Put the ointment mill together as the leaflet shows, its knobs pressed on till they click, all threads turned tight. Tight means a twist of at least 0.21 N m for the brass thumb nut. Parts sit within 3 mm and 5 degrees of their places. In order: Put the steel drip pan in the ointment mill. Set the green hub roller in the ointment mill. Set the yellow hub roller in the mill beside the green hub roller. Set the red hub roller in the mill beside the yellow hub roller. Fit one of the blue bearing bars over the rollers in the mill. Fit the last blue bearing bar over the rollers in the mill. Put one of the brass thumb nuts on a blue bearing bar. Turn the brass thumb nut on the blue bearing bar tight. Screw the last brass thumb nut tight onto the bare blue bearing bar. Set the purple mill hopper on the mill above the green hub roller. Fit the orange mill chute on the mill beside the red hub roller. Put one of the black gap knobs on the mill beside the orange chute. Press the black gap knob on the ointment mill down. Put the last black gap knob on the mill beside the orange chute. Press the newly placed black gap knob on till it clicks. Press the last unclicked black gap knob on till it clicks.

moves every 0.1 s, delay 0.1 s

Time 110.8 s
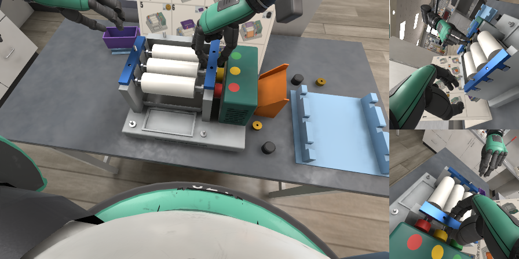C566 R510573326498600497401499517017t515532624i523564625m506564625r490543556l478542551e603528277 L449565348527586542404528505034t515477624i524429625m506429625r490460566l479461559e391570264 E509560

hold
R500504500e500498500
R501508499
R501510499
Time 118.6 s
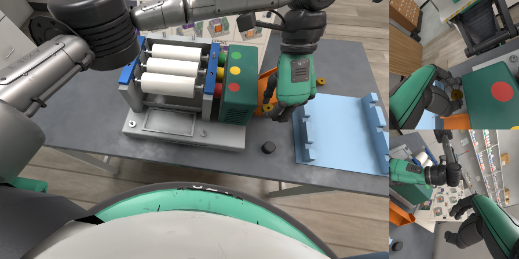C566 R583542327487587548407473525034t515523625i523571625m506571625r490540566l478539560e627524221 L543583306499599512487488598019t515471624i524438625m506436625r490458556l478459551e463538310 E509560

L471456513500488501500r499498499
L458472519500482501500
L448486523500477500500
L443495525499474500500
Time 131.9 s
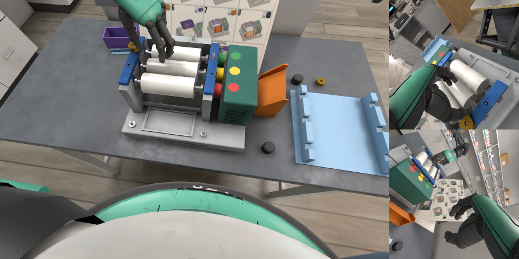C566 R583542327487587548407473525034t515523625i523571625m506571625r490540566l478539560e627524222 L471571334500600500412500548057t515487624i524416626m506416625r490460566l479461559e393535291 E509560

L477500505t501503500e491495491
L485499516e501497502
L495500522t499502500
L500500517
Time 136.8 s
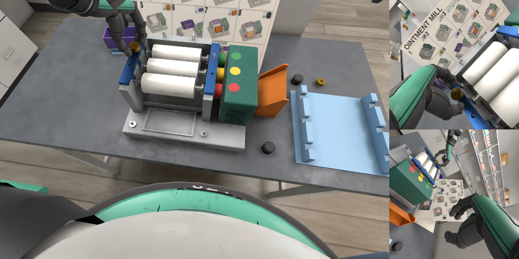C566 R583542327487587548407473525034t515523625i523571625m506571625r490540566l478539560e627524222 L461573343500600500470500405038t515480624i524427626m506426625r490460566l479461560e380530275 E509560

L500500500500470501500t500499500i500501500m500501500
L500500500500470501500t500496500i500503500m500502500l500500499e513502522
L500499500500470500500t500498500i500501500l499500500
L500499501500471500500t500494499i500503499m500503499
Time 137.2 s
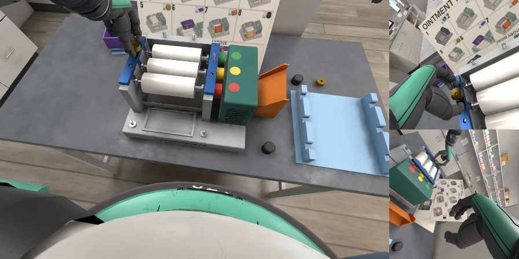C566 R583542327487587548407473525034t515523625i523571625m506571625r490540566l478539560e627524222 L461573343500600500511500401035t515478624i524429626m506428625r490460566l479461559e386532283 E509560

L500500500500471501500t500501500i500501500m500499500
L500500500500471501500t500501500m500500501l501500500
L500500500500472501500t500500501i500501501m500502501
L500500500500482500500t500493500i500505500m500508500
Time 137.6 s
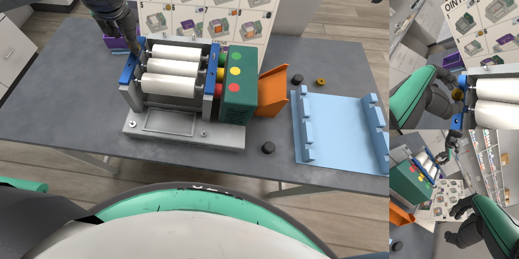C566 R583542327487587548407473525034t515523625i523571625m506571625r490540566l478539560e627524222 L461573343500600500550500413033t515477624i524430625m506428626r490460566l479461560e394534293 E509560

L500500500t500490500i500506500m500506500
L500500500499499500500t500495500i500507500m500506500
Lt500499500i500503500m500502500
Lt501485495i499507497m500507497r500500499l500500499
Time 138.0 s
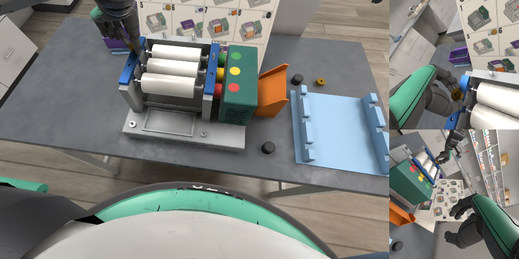C566 R583542327487587548407473525034t515523625i523571625m506571625r490540566l478539560e627524222 L461573343500600500559500419022t515473625i524436626m506436626r490460566l479461559e396535294 E509560

L499500500t504465485i497516493m499515492r500500497l500500498
Lt506453474i496522490m499521488l501500497
L499499500501502500500t507453473i497523490m499520489r500500497
L499499501500515500500t507452472i497525489m499521489r500500497l501499497
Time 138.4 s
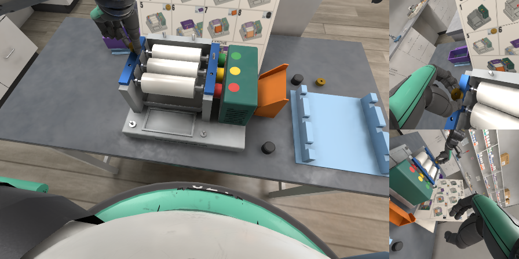C566 R583542327487587548407473525034t515523625i523571625m506571625r490540566l478539560e627524222 L461573343500600499559500419018t515470624i522437625m507439624r490460563l479461557e395535294 E509560

L500499501500530500500t506453472i497524489m497520489
L500499501500538500500t505458477i493518492m499518491r500500497l500500498
L499499501500539499500t502464482i491512495m500515493r500500497l500500498e473490468
L501499501500540499500t500470487i492511496m497512495l500500498
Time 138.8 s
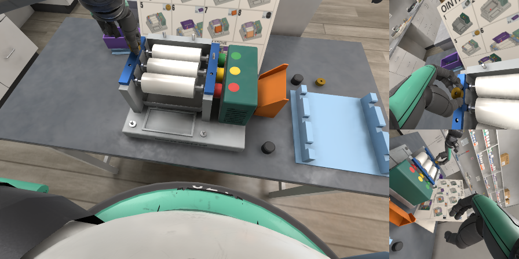C566 R583542327487587548407473525034t515523625i523571625m506571625r490540566l478539560e627524222 L461573343499600499523499403016t520469624i529439624m508438624r490460560l479460554e386533284 E509560

L502499501501540499500t496475490i494512496m499510496r500499497l500499498
L502499501501540499500t494476491m501508497
L502499500500540499500t492477491i496514495m501507497l500499499
L503499500500541499500t491474489i496517494m501508496r499499499l500499499
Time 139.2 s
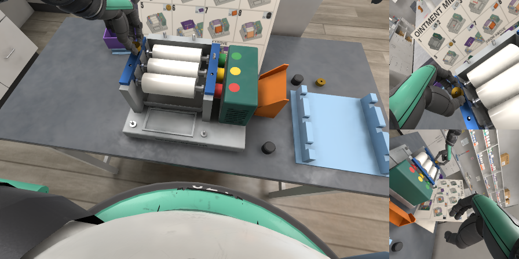C566 R583542327487587548407473525034t515523625i523571625m506571625r490540566l478539560e628524222 L460574343499600500464499407015t525468623i525435625m504442624r490459557l479459552e380530274 E509560

L504499500500541499500t489473489i497519494
L504499499500541499500t488471486i497521492m502508495r500498499
L502499499500541499500t487468485i497521492m501512494
L500498499500540499500t486469485i497517493m501514493
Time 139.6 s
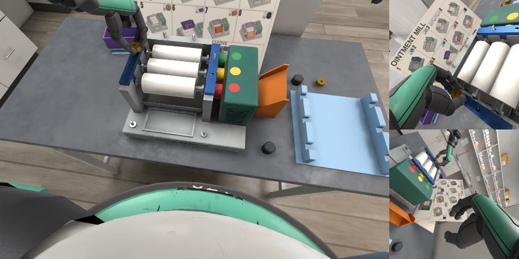C566 R583542327487587548407473525034t515523625i523571625m506571625r490540566l478539560e627524221 L461574343499600500424499435013t526467623i524439624m505439624r490458556l478459551e379530273 E509560

L500498499500538499500t484470485
L497497502501525499500t495472486i498513495e506500511
L496498504t495476488i498511496m500517492
L496498504500502500500t494480490i499509497m500516493
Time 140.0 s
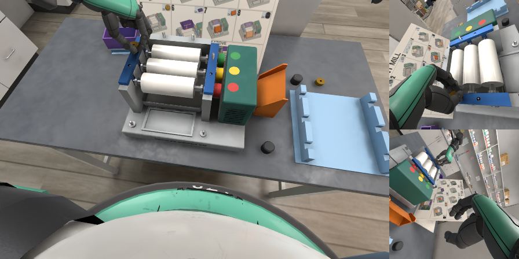C566 R583542327487587548407473525034t515523625i523571625m506571625r490540566l478539560e627524222 L462574342500600500404500472000t526457620i523445622m506438624r490457556l478459551e381531277 E509560

Lt493484493i499508497m500514494
Lt492489495i499506498m499512495
Lt494492497i499504499m499511496
L495498504t493498499i499499500m499506497r500501502l500500501
L495498505501497501500t491506502i500496501m500503499r500501503l500501503
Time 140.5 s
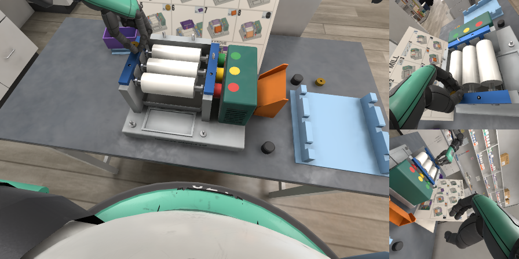C566 R583542327487587548407473525034t515523625i523571625m506571625r490540566l478539560e627524222 L462573342500600499404500473000t527457620i523445623m506438625r490457556l478459551e381531277 E509560

L495499505501489501500t490518504i501487502m501494500r500502508l500501505
L495499505500480501500t489521504i501486502m501492500r500501505l500501504
L495499504500475501500t487523503i500489501m501491500
L497500503500476500500t485517501i500496500m500496500r500500502l500500502
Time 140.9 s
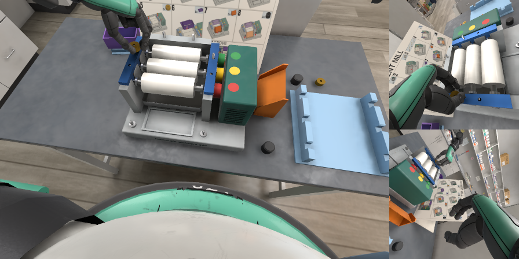C566 R583542327487587548407473525034t515523625i523571625m506571625r490540566l478539560e627524222 L461573343500600500410500456027t521473624i524431625m507431625r490459563l478460556e379530275 E509560

L499501501500485500500t494504500
Lt499497500r500500502
Lt502494500m500501500r500501502l501501502
Li500503500m500502500l501501502
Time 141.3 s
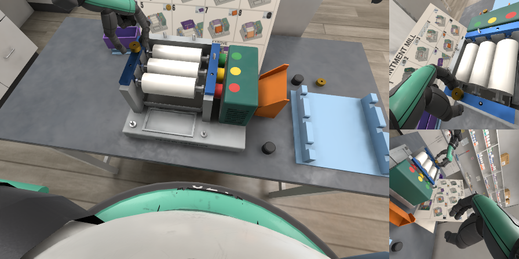C566 R583542327487587548407473525034t515523625i523571625m506571625r490540566l478539560e627524222 L461573344500600500419500441036t513480624i524429625m507429625r490459565l478460558e379530273 E509560

Lt501492500i500508500m500508500
L500499500t501497500i500503500m500502500
Lt502486497i499506498m499506498r500499499l500500499
Lt504469488i498514495m499514494r500500497l500500497
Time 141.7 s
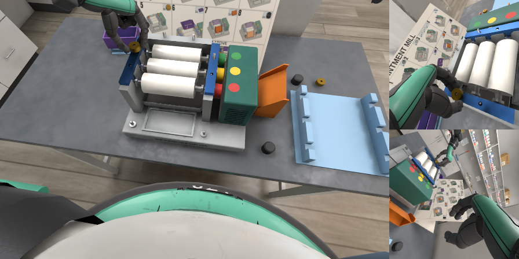C566 R583542327487587548407473525034t515523625i523571625m506571625r490540566l478539560e627524222 L461573344500600499419500441025t515474624i524434625m507434625r490460566l479461559e379530273 E509560

Lt504465485i498517494m499516493l501500497
L500499500501501500500r500500497
L501499500500511500500t504463483i497518494m500516493r500500497l501499498
L501499500500523500500t505459479i496520492m500519491l500500498
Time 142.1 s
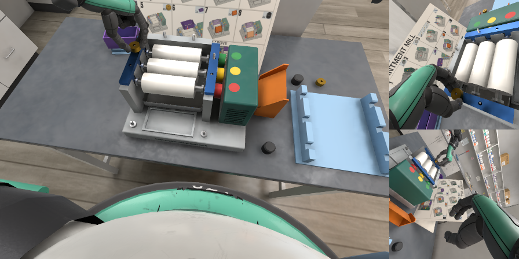C566 R583542327487587548407473525034t515523625i523571625m506571625r490540566l478539560e627524222 L461573343500600500418500443018t516469623i524436624m506436624r491460562l479461556e379530273 E509560

L501499500500530500500t505456474i496523490m499521489r500500497l500500498
L501499499500531499500t503454472i496524489m498521489l500500498
L501499500500531499500t501455473r499500497l500499498
L501498501500529499500t500456474i499526489m505516491r499499498l500499498
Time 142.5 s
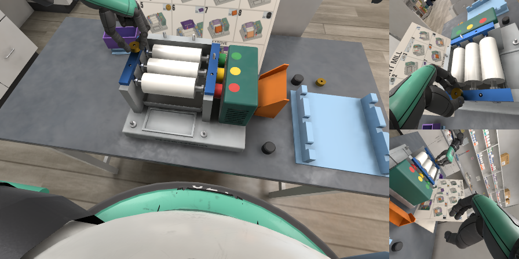C566 R583542327487587548407473525034t515523625i523571625m506571625r490540566l478539560e627524222 L461573343500600500402500479015t521467623i518435625m500441623r491460559l479460553e383532279 E509560

L500498502500519500500t497457475i504528488m505517491
L501498501500508500500
Lt491459475i503529487r500499499l500499499
Lt489461477i503528488m505514492
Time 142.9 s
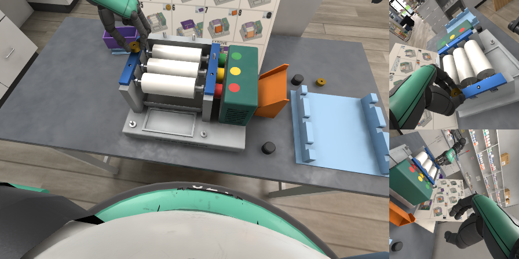C566 R583542327487587548407473525034t515523625i523571625m506571625r490540566l478539560e627524221 L461573343500600500400500502012t526465622i516435624m500442622r490459558l479459552e385533282 E509560

L501498500500502501500t487463479i503527488r500499499
L501498500500512501500t486465480i499525490m505513492r500499499e506498509
L501499500500524500500t485469483i496518493m504514492
L501499501500530500500t484471485m504514493r500498499
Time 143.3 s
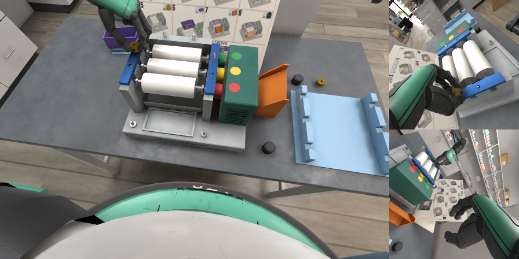C566 R583542327487587548407473525034t515523625i523571625m506571625r490540566l478539560e627524222 L461573343500600500401500511012t526465622i525437624m503439624r490458556l478458551e387533285 E509560

L501499500499530500500t483472486i496515494m503513493
L500498499499521501500t481474487m502511494
L500498498t480475488i496516495
Lt486472487i495518494m501511495
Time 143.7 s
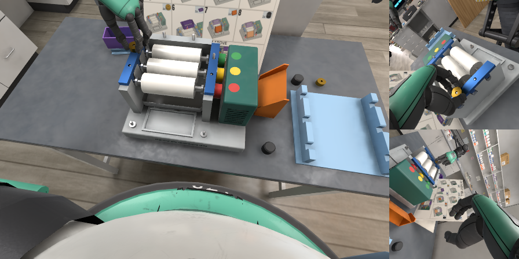C566 R583542327487587548407473525034t515523625i523571625m506571625r490540566l478539560e627524221 L461573344500600500409500542016t519468623i526434625m505439624r490457556l478458551e392534290 E509560

Lt490468484i495520493m501512494
L500499496499503500500t491466483i496522492m501514493
L500499497499512500500
L499498497500521501500t503469486i495525490m500516492
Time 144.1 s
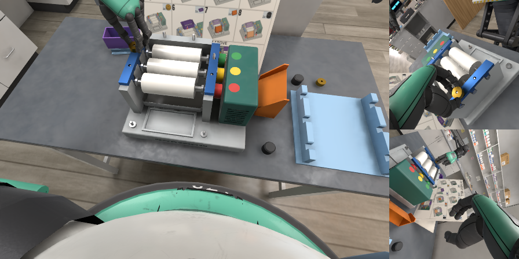C566 R583542327487587548407473525034t515523625i523571625m506571625r490540566l478539560e627524221 L462573343501600499412501548000t503448614i526438624m505442623r490457556l478458551e393535291 E509560

L496498498501526501500t514486495i495519493m500513494
L494499501500526501500t513492498i495514495m500512495e517497515
L493500503500517501500t507520509i498497502m501498502r500503507l501502506
Li498497502
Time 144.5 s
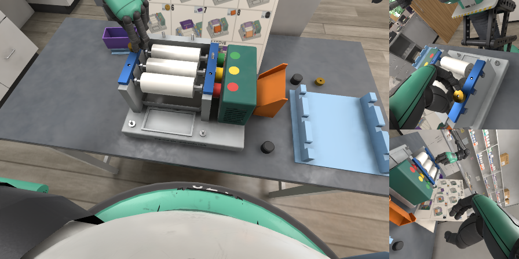C566 R583542327487587548407473525034t515523625i523571625m506571625r490540566l478539560e627524222 L462573343501600500431501572000t505447615i524441624m507441624r490457556l478458551e399534298 E509560

L493501502500501501500t507520508
Lt511519507r500500502
Lt514520507i499503499r500500502l500500502
L494504500t517520507r500500502
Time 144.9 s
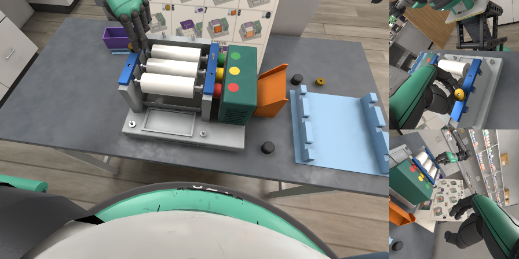C566 R583542327487587548407473525034t515523625i523571625m506571625r490540566l478539560e627524222 L462572344501600500434501575004t504456620i523436627m507439625r490459563l479460557e400534298 E509560

Lt520521507i500504499r500500502l500500502
Lt521522506r500500502
Lt523522505i500503499
Lt520518502
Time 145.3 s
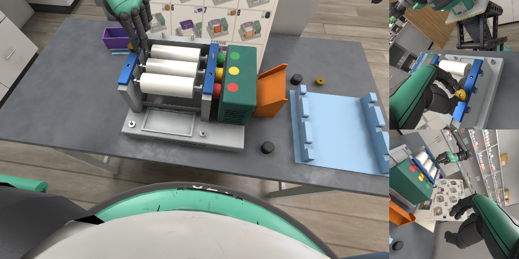C566 R583542327487587548407473525034t515523625i523571625m506571625r490540566l478539560e626524222 L462571344501600501434500575012t513466624i523439626m507439625r490460566l479461559e399534298 E509560

L498501501500500500500i500502499
Lt497498500i501501500
Lt489489499
Lt487487499
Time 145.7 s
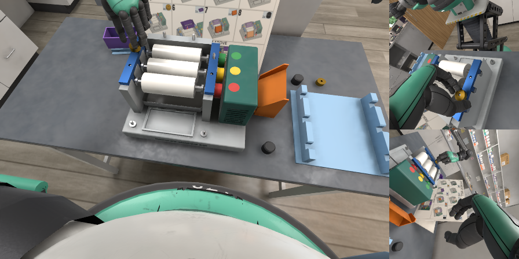C566 R583542327487587548407473525034t515523625i523571625m506571625r490540566l478539560e627524221 L462571344502600501434501575022t524476626i523440625m507439625r490460566l479460559e400534298 E509560

Lt491491498i501500500
Lt496496499i501498500m500499500
L498504499t498505499i501492500m500493500
L496508498499499502500t499513500i501484501m500488500
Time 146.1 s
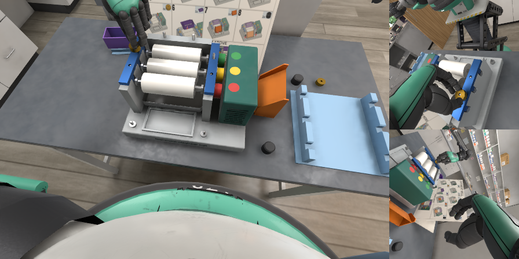C566 R583542327487587548407473525034t515523625i523571625m506571625r490540566l478539560e627524222 L462571344502600501434500575014t516468625i524440625m507439625r490460566l479460559e400534298 E509560

L495509498t499514499i501482501
L496508498t500507500i501480502
Lt500501500i500489501
Li499502500
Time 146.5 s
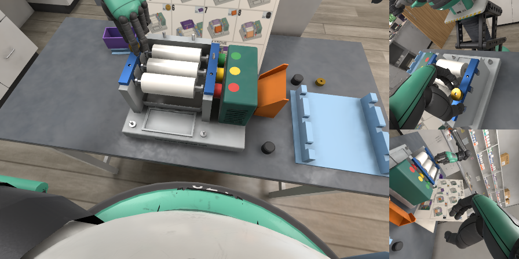C566 R583542327487587548407473525034t515523625i523571625m506571625r490540566l478539560e627524222 L461573343500600500433500574042t515481624i524422625m507428625r490460566l479460559e399535297 E509560

Li499506500
Lt500499500
hold
L500499500
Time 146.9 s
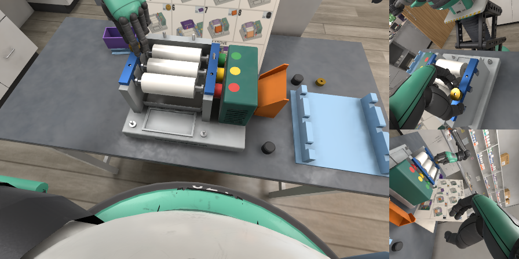C566 R583542327487587548407473525034t515523625i523571625m506571625r490540566l478539560e627524222 L461573343500600500433500574038t515479624i523427625m507427625r490460566l479460559e399535297 E509560

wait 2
L501500500500497500500
L501500499500485500500
L500500499500472500500
L500500499500464500500
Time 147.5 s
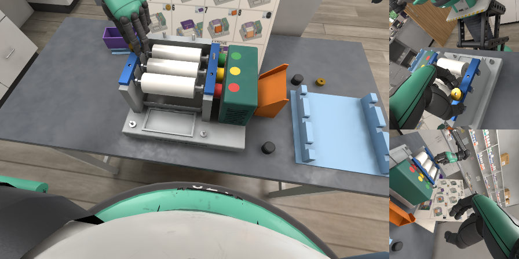C566 R583542327487587548407473525034t515523625i523571625m506571625r490540566l478539560e627524221 L461573343500600500424500565038t515479624i523427625m507427625r490460566l479460559e395535294 E509560

L500500499500463500500t500498500i500503500m500502500
L500500499500463500500t500495499m500503499e476492473
L500500499500462500500t501483496i500508498m499508497r500500498l500500498
L501499499500462500500t500497500i500502500m500502500r499500500l500501500
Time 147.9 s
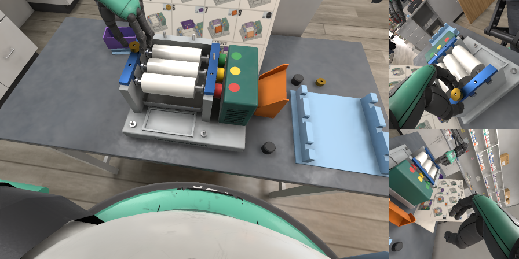C566 R583542327487587548407473525034t515523625i523571625m506571625r490540566l478539560e627524222 L461574343499600500402499518032t515476624i523429625m507430625r490460566l479460559e386532284 E509560

L501500499500465500500t501489498i500506499m500506499r500500498l500500499
L501500499500478499500t504475491i499512497m500512496r500500497l501500498
L501500499500491500500t507457478i497522492m499521490
Lt508456474i497521491m499521489r500500497l501499497
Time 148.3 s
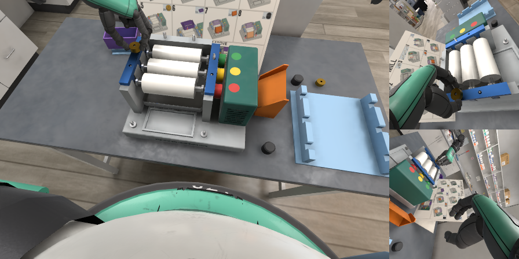C566 R583542327487587548407473525034t515523625i523571625m506571625r490540566l478539560e627524222 L461573343500600500402500478019t513470623i524435624m506435624r490460563l479461557e382531277 E509560

L502499499500502500500t510455474i497524491m498524489r500500497
L501499499500512500500i497524490l500500498
L501499498499524500500m496525488r500500497l500500498
L501500496499530500500i496524490l500500498
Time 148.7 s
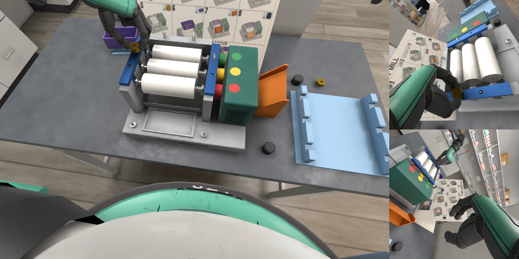C566 R583542327487587548407473525034t515523625i523571625m506571625r490540566l478539560e627524221 L461573344500600501401500486018t514469623i522436624m511436624r490460560l479460554e383532280 E509560

L501500496500531500500t508456475i499523491m496522489r500499497l500499498
L500500498500531500500t507457476m499520490l500499498
L500500497499532500500t505458477m501517491e519502524
L500500497499532500500t502460478m502514492r500499499l500499499
